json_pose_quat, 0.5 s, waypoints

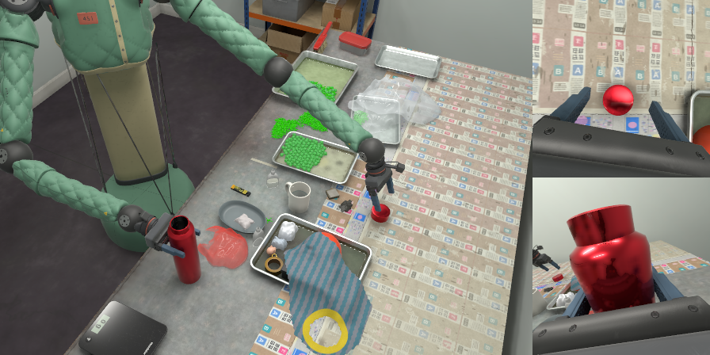R 954 103 193, 70 72 -4, 72 -70 0, 81. L 919 821 94, 36 24 -90, 57 -82 1, 97. Camera 1830 33 1376, -65 24 -72, 33 94 1
{"right": {"position": [0.954, 0.103, 0.193], "rotation": [0.272, -0.663, -0.280, -0.639], "gripper": 0.081}, "left": {"position": [0.919, 0.821, 0.094], "rotation": [0.061, -0.931, -0.291, -0.211], "gripper": 0.097}}

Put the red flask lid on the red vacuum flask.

{"right": {"position": [0.955, 0.103, 0.193], "rotation": [0.271, -0.663, -0.281, -0.639], "gripper": 0.070}, "left": {"position": [0.919, 0.819, 0.021], "rotation": [0.064, -0.933, -0.286, -0.208], "gripper": 0.092}}
